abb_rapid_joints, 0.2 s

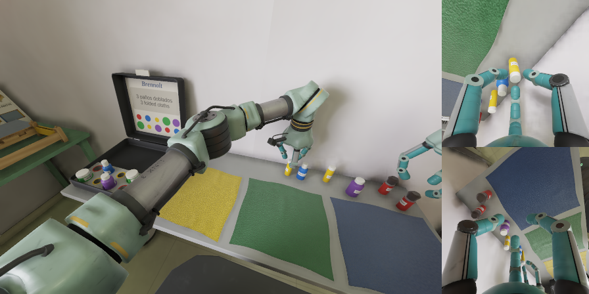R joints 105 48 -84 84 150 -138 -32, 531 -330 170, 0 0 -100, -53 85 0, 45, tips 0 -31 147, 27 15 147, -27 15 147. L joints 93 -3 -80 51 -136 111 82, 632 -51 79, 16 -5 -99, 42 91 2, 31, tips 0 24 146, 20 -11 146, -20 -11 145. Torso joints 245. Base. Head 20 36. Camera 109 28 476, 76 28 -59, 34 -94 0
T_ROB_R: MoveAbsJ [104.6,47.6,-83.8,83.8,150.2,-137.8,-31.8], vmax, fine, tool0;
T_ROB_R: g_MoveTo 45.0;
T_ROB_R: Set_thumb [0.0,-30.5,146.7];
T_ROB_R: Set_index [26.6,14.9,146.5];
T_ROB_R: Set_middle [-26.6,14.9,146.5];
T_ROB_L: MoveAbsJ [92.7,-3.1,-79.8,50.9,-136.2,111.1,82.1], vmax, fine, tool0;
T_ROB_L: g_MoveTo 30.7;
T_ROB_L: Set_thumb [0.0,23.8,145.7];
T_ROB_L: Set_index [20.0,-11.5,145.6];
T_ROB_L: Set_middle [-20.2,-11.5,145.5];
Set_torso [244.9];
Set_base [0.0,0.0,0.0];
Set_head [20.0,36.1];

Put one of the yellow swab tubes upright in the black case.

T_ROB_R: Set_thumb [0.0,-30.5,146.3];
T_ROB_R: Set_index [26.9,15.1,146.6];
T_ROB_R: Set_middle [-26.9,15.2,146.6];
T_ROB_L: MoveAbsJ [91.7,-3.2,-79.9,50.7,-136.5,110.1,82.4], vmax, fine, tool0;
T_ROB_L: g_MoveTo 35.4;
T_ROB_L: Set_thumb [0.0,25.8,146.7];
T_ROB_L: Set_index [22.2,-12.7,146.5];
T_ROB_L: Set_middle [-22.5,-12.6,146.4];
